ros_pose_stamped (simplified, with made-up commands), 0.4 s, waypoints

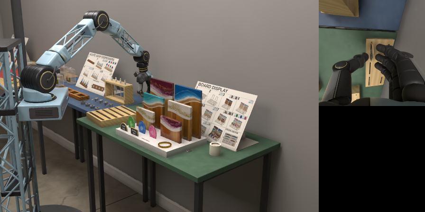R 651 623 72, 13 9 -99, 81 57 16, 18, tips 0 -21 176, 30 20 178, 0 20 178, -30 20 178. Base. Camera 459 -2060 812, 10 95 -29, 99 -10 0
pose: {position: {x: 0.6512, y: 0.6230, z: 0.0715}, orientation: {x: 0.459, y: 0.885, z: 0.069, w: 0.039}}
gripper: {position: 0.0177}
thumb: {thumb_x: 0.0000, thumb_y: -0.0212, thumb_z: 0.1756}
index: {index_x: 0.0303, index_y: 0.0197, index_z: 0.1781}
middle: {middle_x: 0.0000, middle_y: 0.0198, middle_z: 0.1778}
ring: {ring_x: -0.0303, ring_y: 0.0200, ring_z: 0.1778}
base: {forward: 0.0000, left: 0.0000, turn_left: 0.000}

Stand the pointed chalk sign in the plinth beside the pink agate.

pose: {position: {x: 0.6518, y: 0.6229, z: 0.0610}, orientation: {x: 0.459, y: 0.885, z: 0.071, w: 0.039}}
thumb: {thumb_x: 0.0000, thumb_y: -0.0217, thumb_z: 0.1754}
index: {index_x: 0.0303, index_y: 0.0198, index_z: 0.1781}
middle: {middle_x: 0.0000, middle_y: 0.0200, middle_z: 0.1779}
ring: {ring_x: -0.0303, ring_y: 0.0209, ring_z: 0.1779}
base: {forward: 0.0004, left: 0.0000, turn_left: 0.000}
